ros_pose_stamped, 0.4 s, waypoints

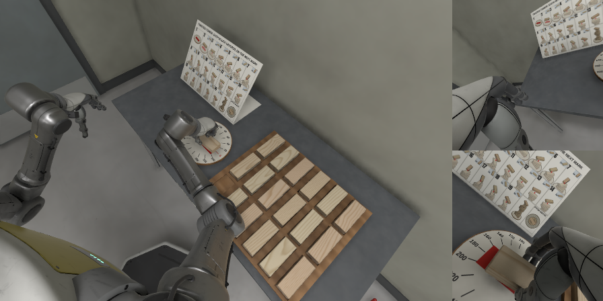R 650 2 788, -1 0 -100, 93 -37 -1, 45, tips 14 20 134, 25 81 135, 7 81 136, -11 47 60. L 476 337 949, -1 0 -100, -97 -26 1, 104, tips 9 10 133, 25 -112 135, 6 -113 135, -11 -113 131. Base. Camera 175 -276 1587, 48 19 -86, 37 -93 1
right_pose: {position: {x: 0.6504, y: 0.0020, z: 0.7885}, orientation: {x: -0.829, y: -0.559, z: 0.003, w: 0.002}}
right_gripper: {position: 0.0450}
right_thumb: {thumb_x: 0.0135, thumb_y: 0.0197, thumb_z: 0.1340}
right_index: {index_x: 0.0253, index_y: 0.0809, index_z: 0.1354}
right_middle: {middle_x: 0.0068, middle_y: 0.0810, middle_z: 0.1355}
right_ring: {ring_x: -0.0107, ring_y: 0.0471, ring_z: 0.0600}
left_pose: {position: {x: 0.4760, y: 0.3373, z: 0.9487}, orientation: {x: 0.794, y: -0.608, z: -0.002, w: 0.003}}
left_gripper: {position: 0.1037}
left_thumb: {thumb_x: 0.0088, thumb_y: 0.0099, thumb_z: 0.1331}
left_index: {index_x: 0.0249, index_y: -0.1125, index_z: 0.1348}
left_middle: {middle_x: 0.0065, middle_y: -0.1126, middle_z: 0.1353}
left_ring: {ring_x: -0.0114, ring_y: -0.1133, ring_z: 0.1313}
base: {forward: 0.0000, left: 0.0000, turn_left: 0.000}

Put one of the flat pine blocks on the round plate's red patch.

right_pose: {position: {x: 0.6685, y: 0.0128, z: 0.7826}, orientation: {x: -0.859, y: -0.512, z: -0.002, w: 0.001}}
right_gripper: {position: 0.0295}
right_thumb: {thumb_x: 0.0145, thumb_y: 0.0368, thumb_z: 0.1310}
right_index: {index_x: 0.0245, index_y: 0.0726, index_z: 0.1341}
right_middle: {middle_x: 0.0066, middle_y: 0.0719, middle_z: 0.1334}
left_pose: {position: {x: 0.4759, y: 0.3372, z: 0.9484}, orientation: {x: 0.793, y: -0.609, z: -0.002, w: 0.003}}
base: {forward: -0.0001, left: 0.0000, turn_left: 0.000}
